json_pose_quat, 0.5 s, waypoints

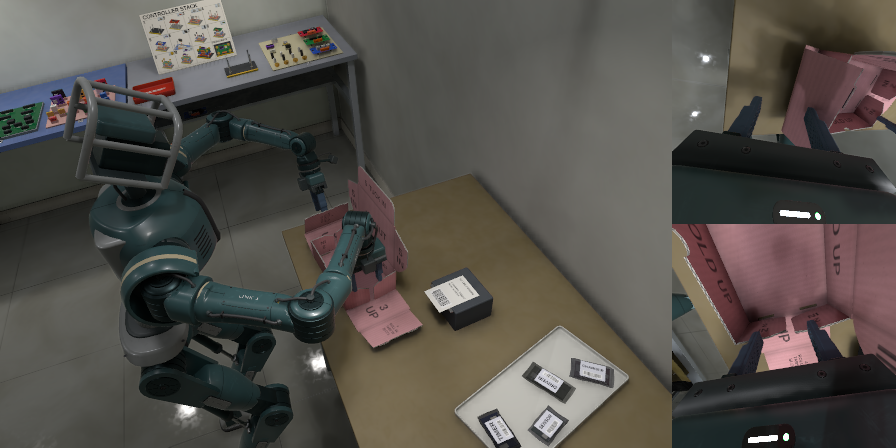R 493 -142 85, 2 0 -100, 99 11 2, 62. L 461 181 94, 3 -39 -92, 11 -91 39, 60. Base. Camera 274 -1013 1113, 14 73 -67, 95 -29 -12
{"right": {"position": [0.493, -0.142, 0.085], "rotation": [0.006, 0.669, 0.744, 0.005], "gripper": 0.062}, "left": {"position": [0.461, 0.181, 0.094], "rotation": [0.200, 0.978, 0.056, 0.002], "gripper": 0.060}, "base": [0.000, 0.000, 0.000]}

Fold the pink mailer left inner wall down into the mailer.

{"right": {"position": [0.492, -0.142, 0.075], "rotation": [0.002, 0.667, 0.745, 0.002], "gripper": 0.063}, "left": {"position": [0.465, 0.150, 0.123], "rotation": [0.091, 0.994, 0.056, -0.002], "gripper": 0.070}}
